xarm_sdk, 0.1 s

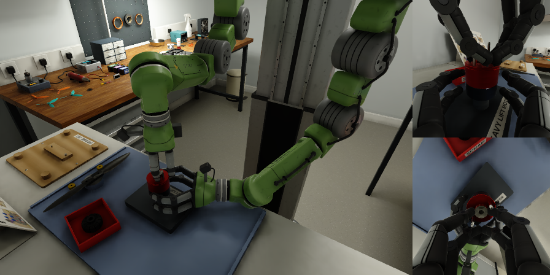R 457 -138 132, 0 0 -100, -70 -71 0, 19, tips 18 -17 146, 18 18 147, -18 7 142, -18 -6 142. L 469 -148 75, 51 -86 0, -86 -51 0, 72, tips 19 44 146, 18 -44 146, -18 -43 147, -18 44 146. Base. Camera 784 212 549, -69 -46 -56, -56 83 0
right.set_servo_cartesian([457.1, -138.3, 131.6, 179.9, 0.3, -44.5])
right.set_gripper_position(127)
right.move_thumb(18.0, -17.1, 146.5)
right.move_index(18.4, 17.7, 146.7)
right.move_middle(-18.4, 6.6, 142.5)
right.move_ring(-18.4, -5.8, 142.4)
left.set_servo_cartesian([468.5, -148.4, 75.4, 120.9, -89.8, -0.1])
left.set_gripper_position(486)
left.move_thumb(18.9, 44.3, 146.1)
left.move_index(18.4, -43.8, 146.5)
left.move_middle(-18.4, -43.4, 146.7)
left.move_ring(-18.4, 44.2, 146.4)
base.move(0.0, 0.0, 0.0)

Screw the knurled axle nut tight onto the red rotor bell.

right.set_servo_cartesian([462.6, -134.4, 131.9, 179.9, -0.2, -67.5])
right.set_gripper_position(26)
right.move_thumb(18.0, -3.1, 141.5)
right.move_index(18.4, -3.3, 138.7)
right.move_middle(-18.4, -1.4, 139.5)
right.move_ring(-18.4, 1.2, 139.4)
left.set_servo_cartesian([468.6, -148.6, 75.2, 124.3, -89.8, -3.4])
left.set_gripper_position(490)
left.move_thumb(18.9, 44.2, 146.1)
left.move_index(18.4, -45.0, 146.4)
left.move_middle(-18.4, -43.8, 146.7)
left.move_ring(-18.4, 44.6, 146.4)
